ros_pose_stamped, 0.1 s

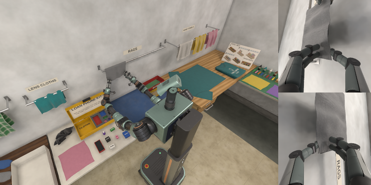R 759 -131 1181, 73 35 59, -64 6 76, 22, tips 0 -20 145, 12 19 146, -12 20 146. L 778 59 1173, 57 -63 52, 64 -6 -77, 23, tips 0 20 145, 12 -20 146, -12 -20 146. Base. Camera -301 562 2072, 56 -47 -69, -66 -75 -3
right_pose: {position: {x: 0.7589, y: -0.1311, z: 1.1807}, orientation: {x: 0.174, y: 0.420, z: 0.664, w: 0.593}}
right_gripper: {position: 0.0225}
right_thumb: {thumb_x: 0.0000, thumb_y: -0.0200, thumb_z: 0.1453}
right_index: {index_x: 0.0115, index_y: 0.0195, index_z: 0.1464}
right_middle: {middle_x: -0.0115, middle_y: 0.0196, middle_z: 0.1464}
left_pose: {position: {x: 0.7777, y: 0.0585, z: 1.1732}, orientation: {x: -0.067, y: 0.483, z: -0.724, w: 0.487}}
left_gripper: {position: 0.0230}
left_thumb: {thumb_x: 0.0000, thumb_y: 0.0201, thumb_z: 0.1452}
left_index: {index_x: 0.0115, index_y: -0.0203, index_z: 0.1463}
left_middle: {middle_x: -0.0115, middle_y: -0.0198, middle_z: 0.1464}
base: {forward: 0.0000, left: 0.0000, turn_left: 0.000}

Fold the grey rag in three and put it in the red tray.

right_pose: {position: {x: 0.7588, y: -0.1311, z: 1.1808}, orientation: {x: 0.174, y: 0.420, z: 0.664, w: 0.594}}
right_gripper: {position: 0.0140}
right_thumb: {thumb_x: 0.0000, thumb_y: -0.0149, thumb_z: 0.1453}
right_index: {index_x: 0.0115, index_y: 0.0160, index_z: 0.1464}
right_middle: {middle_x: -0.0115, middle_y: 0.0151, middle_z: 0.1464}
left_pose: {position: {x: 0.7780, y: 0.0585, z: 1.1735}, orientation: {x: -0.067, y: 0.483, z: -0.724, w: 0.487}}
left_gripper: {position: 0.0151}
left_thumb: {thumb_x: 0.0000, thumb_y: 0.0160, thumb_z: 0.1452}
left_index: {index_x: 0.0115, index_y: -0.0162, index_z: 0.1463}
left_middle: {middle_x: -0.0115, middle_y: -0.0157, middle_z: 0.1464}
